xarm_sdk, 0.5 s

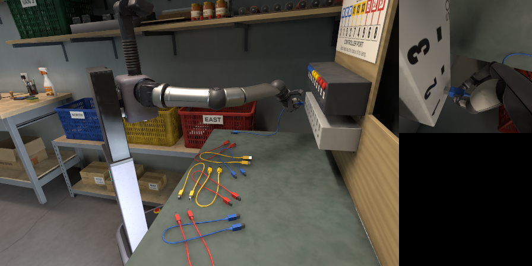R 735 -385 181, 100 5 -6, -7 15 -99, 2, tips 12 29 104, 13 48 105, 6 38 53, -8 36 47. Base. Camera -208 -1116 521, 42 82 -39, 87 -48 -7
arm.set_servo_cartesian([735.0, -384.9, 181.4, -93.5, 9.0, -87.5])
arm.set_gripper_position(17)
arm.move_thumb(11.5, 28.7, 103.5)
arm.move_index(13.4, 48.0, 105.4)
arm.move_middle(5.5, 37.9, 52.6)
arm.move_ring(-8.4, 36.2, 46.6)
base.move(0.0, 0.0, 0.0)

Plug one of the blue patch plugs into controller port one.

arm.set_servo_cartesian([735.8, -385.6, 181.4, -93.5, 8.9, -87.6])
arm.set_gripper_position(0)
arm.move_thumb(15.4, 49.1, 95.5)
arm.move_index(17.7, 25.7, 94.9)
arm.move_middle(5.5, 38.0, 52.6)
arm.move_ring(-8.4, 36.2, 46.5)
